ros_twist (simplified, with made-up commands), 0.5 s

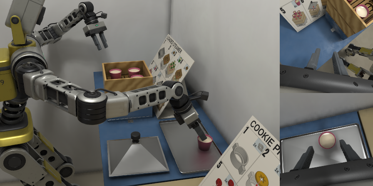R 585 -456 84, 51 -11 -85, -20 -98 0, 71. L 418 209 228, 23 -43 -87, -89 -46 -1, 34. Base. Camera 41 -1217 703, 34 83 -45, 93 -38 0

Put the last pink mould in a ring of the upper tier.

right_twist: {linear: {x: 0.004, y: -0.005, z: -0.008}, angular: {x: 0.00, y: 0.00, z: 0.00}}
right_gripper: {position: 0.071}
left_twist: {linear: {x: 0.000, y: 0.000, z: 0.000}, angular: {x: 0.00, y: 0.00, z: 0.00}}
left_gripper: {position: 0.034}
cmd_vel: {linear: {x: 0.000, y: 0.000}, angular: {z: 0.000}}
